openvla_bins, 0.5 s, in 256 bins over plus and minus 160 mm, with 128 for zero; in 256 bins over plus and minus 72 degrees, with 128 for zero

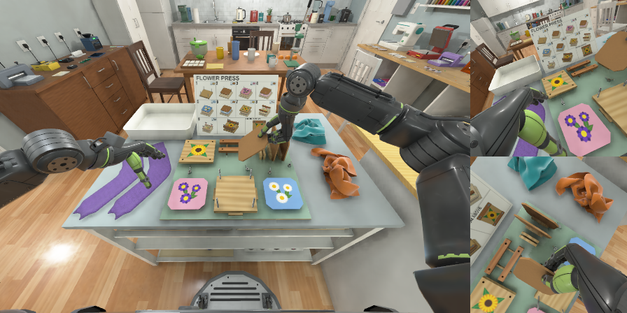R 98 -72 558, -72 37 59, 69 49 53, 0, tips 15 40 124, 23 56 125, 7 55 125, -10 42 56, -22 42 51. L -251 38 489, 35 65 68, 1 72 -70, 96, tips 15 12 123, 21 -106 124, 4 -106 125, -13 -107 122, -28 -104 102. Base. Head 0 46. Camera 1340, 0 -69 -72

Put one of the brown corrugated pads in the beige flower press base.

102 203 91 128 104 151 0 128 128 128 128 128 128 128 128 128 128 128 128 128 128 128 128 128 128 128 128 128 255 128 128 128 128 128 128 128 128 128 128 128 128 128 128 128 128 128 128 128 128
